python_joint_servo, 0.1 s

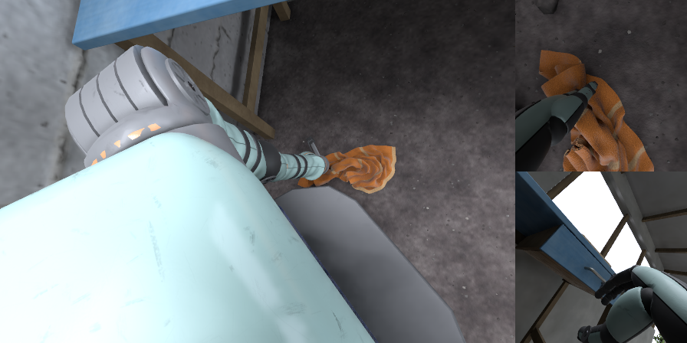R joints 4 51 -7 122 77 21 -35, 544 -271 601, 77 38 -52, 56 0 83, 40, tips 12 13 104, 18 66 105, 4 66 105. L joints 24 7 -7 24 40 1 145, 294 279 94, 79 -10 -60, 59 -13 80, 25, tips 47 -87 63, 22 -120 82, 4 -129 86. Torso joints 5. Base. Head 57 63. Camera 273 52 1019, -25 38 -89, 72 -54 -43
right.servo_j([0.078, 0.890, -0.121, 2.124, 1.341, 0.370, -0.617])
right.gripper.move(0.040)
right.move_thumb(0.012, 0.013, 0.104)
right.move_index(0.018, 0.066, 0.105)
right.move_middle(0.004, 0.066, 0.105)
left.servo_j([0.418, 0.126, -0.117, 0.414, 0.701, 0.013, 2.529])
left.gripper.move(0.025)
left.move_thumb(0.047, -0.087, 0.063)
left.move_index(0.022, -0.120, 0.082)
left.move_middle(0.004, -0.129, 0.086)
torso.move(0.005)
base.move(0.000, 0.000, 0.000)
head.move(0.999, 1.101)

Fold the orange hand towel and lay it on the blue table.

left.servo_j([0.416, 0.123, -0.151, 0.402, 0.715, 0.023, 2.542])
left.move_thumb(0.047, -0.088, 0.063)
left.move_index(0.022, -0.120, 0.081)
head.move(0.997, 1.099)
